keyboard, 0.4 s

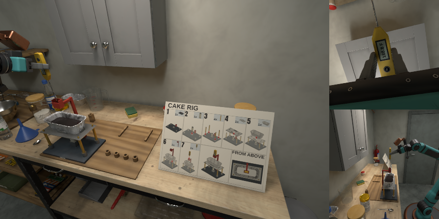R -501 170 690, 29 34 90, -95 -1 31, 32. Base. Camera 611, -2 49 87, 100 5 0

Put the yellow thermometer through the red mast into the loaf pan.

> f20 x7
